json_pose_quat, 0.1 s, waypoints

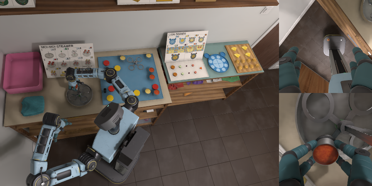R 590 -186 65, 0 0 -100, -31 95 0, 33, tips 19 -25 130, 19 25 130, -19 25 130, -19 -25 131. L 328 179 348, 0 0 -100, 0 -100 0, 112, tips 19 66 131, 19 -66 131, -19 -66 131, -19 66 131. Base. Camera -116 271 1607, 13 -43 -89, -83 -54 14
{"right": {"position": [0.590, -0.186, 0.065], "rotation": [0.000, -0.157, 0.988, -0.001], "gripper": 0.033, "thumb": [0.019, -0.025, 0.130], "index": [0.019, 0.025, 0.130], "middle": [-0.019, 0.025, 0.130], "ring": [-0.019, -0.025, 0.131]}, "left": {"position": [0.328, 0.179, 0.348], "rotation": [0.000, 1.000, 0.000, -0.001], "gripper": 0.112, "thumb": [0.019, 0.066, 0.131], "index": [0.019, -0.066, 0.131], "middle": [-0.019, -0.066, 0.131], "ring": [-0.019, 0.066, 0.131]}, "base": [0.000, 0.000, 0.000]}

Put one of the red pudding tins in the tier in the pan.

{"right": {"position": [0.589, -0.187, 0.061], "rotation": [0.001, -0.161, 0.987, -0.004], "gripper": 0.019, "thumb": [0.018, -0.012, 0.126], "index": [0.021, 0.004, 0.123], "middle": [-0.017, 0.003, 0.122], "ring": [-0.017, -0.003, 0.123]}, "left": {"position": [0.328, 0.180, 0.348], "rotation": [0.000, 1.000, 0.000, 0.000]}, "base": [0.000, 0.000, 0.001]}
